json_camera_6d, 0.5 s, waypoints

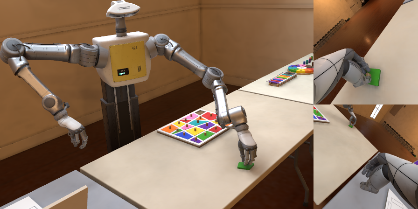R -368 189 1554, 7 93 36, 88 11 -46, 23, tips 15 31 134, 26 70 135, 7 70 135, -11 43 71. L 435 278 1613, 7 93 36, -30 -32 90, 13, tips 16 -35 134, 26 -63 136, 7 -64 136, -11 -43 71. Base. Camera 892, -7 -93 -35
{"right": {"position": [-0.368, 0.189, 1.554], "rotation": [0.465, -0.345, 0.815, 0.882, 0.109, -0.458], "gripper": 0.023, "thumb": [0.015, 0.031, 0.134], "index": [0.026, 0.070, 0.135], "middle": [0.007, 0.070, 0.135], "ring": [-0.011, 0.043, 0.071]}, "left": {"position": [0.435, 0.278, 1.613], "rotation": [-0.952, 0.168, -0.258, -0.300, -0.322, 0.898], "gripper": 0.013, "thumb": [0.016, -0.035, 0.134], "index": [0.026, -0.063, 0.136], "middle": [0.007, -0.064, 0.136], "ring": [-0.011, -0.043, 0.071]}, "base": [0.000, 0.000, 0.000]}

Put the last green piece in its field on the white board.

{"right": {"position": [-0.368, 0.189, 1.554], "rotation": [0.465, -0.345, 0.815, 0.882, 0.109, -0.458], "gripper": 0.023, "thumb": [0.015, 0.031, 0.134], "index": [0.026, 0.070, 0.135], "middle": [0.007, 0.070, 0.135], "ring": [-0.011, 0.043, 0.070]}, "left": {"position": [0.435, 0.283, 1.615], "rotation": [-0.951, 0.169, -0.258, -0.301, -0.321, 0.898], "gripper": 0.000, "thumb": [0.016, -0.041, 0.134], "index": [0.025, -0.057, 0.135], "middle": [0.006, -0.058, 0.135], "ring": [-0.011, -0.043, 0.070]}, "base": [0.000, 0.000, 0.000]}
